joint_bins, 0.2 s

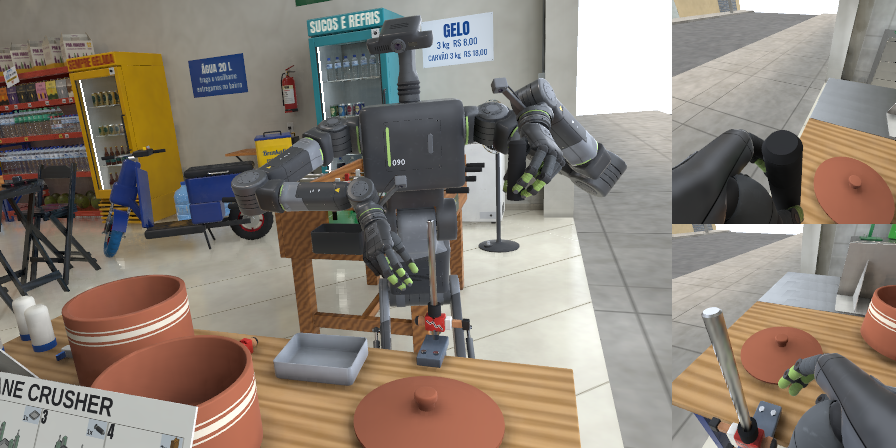R joints 67 40 -85 118 26 -63 115, 474 -32 166, 14 56 -82, 97 -25 0, 70, tips 15 5 125, 24 89 126, 6 90 125, -10 40 66, -21 39 59. L joints 60 41 -34 113 46 -89 83, 539 177 355, 26 -52 -81, -90 -44 0, 23, tips 15 -26 124, 25 -62 126, 6 -66 125, -10 -43 56, -22 -42 51. Torso joints 352. Base. Camera 1494 -30 556, -96 -14 -25, -12 99 -10

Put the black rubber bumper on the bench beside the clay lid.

119 117 126 116 116 130 131 175 129 129 128 128 126 128 128 126 128 128 128 128 128 128 128 128 128 128 128 128 128 128 20 128 128 128 128 128 128 128 128 128 128 128 128 128 128 128 128 128 128 128
